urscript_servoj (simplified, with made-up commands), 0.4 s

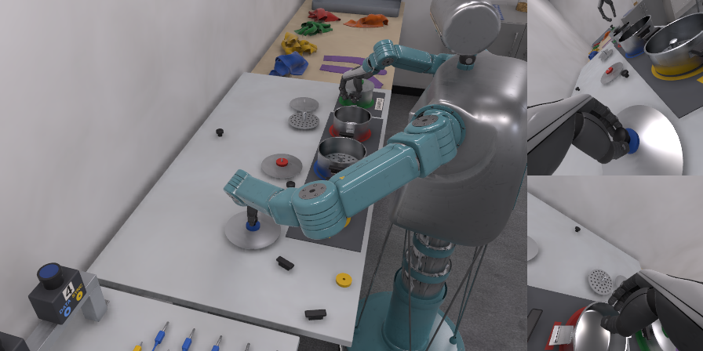R joints 36 60 -31 132 39 -93 61, 438 -303 1023, 0 0 -100, 97 -23 0, 22, tips 15 28 125, 21 66 125, 4 65 125. L joints 70 66 -88 90 112 -43 -56, 466 319 903, 0 0 -100, -46 89 0, 21, tips 15 -27 124, 21 -64 126, 4 -62 125. Torso joints 361. Base. Camera -79 1145 1796, 42 -68 -60, -85 -52 0
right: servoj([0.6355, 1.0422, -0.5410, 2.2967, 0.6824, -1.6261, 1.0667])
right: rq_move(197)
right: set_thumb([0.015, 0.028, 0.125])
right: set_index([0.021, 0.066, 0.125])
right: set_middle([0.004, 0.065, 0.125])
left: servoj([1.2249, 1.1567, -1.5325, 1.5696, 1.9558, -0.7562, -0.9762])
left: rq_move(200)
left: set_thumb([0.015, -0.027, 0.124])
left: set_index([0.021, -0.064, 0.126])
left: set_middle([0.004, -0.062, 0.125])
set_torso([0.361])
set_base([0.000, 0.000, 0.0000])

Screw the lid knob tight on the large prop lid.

right: servoj([0.6380, 1.0405, -0.5415, 2.2954, 0.6827, -1.6277, 1.0656])
right: set_thumb([0.015, 0.029, 0.125])
right: set_index([0.021, 0.065, 0.125])
right: set_middle([0.004, 0.065, 0.126])
left: servoj([1.2417, 0.8686, -1.4353, 1.1183, 2.0673, -1.4001, -1.8100])
left: rq_move(239)
left: set_thumb([0.017, -0.054, 0.115])
left: set_index([0.020, -0.046, 0.120])
left: set_middle([0.005, -0.055, 0.123])
set_base([0.000, 0.000, 0.0001])
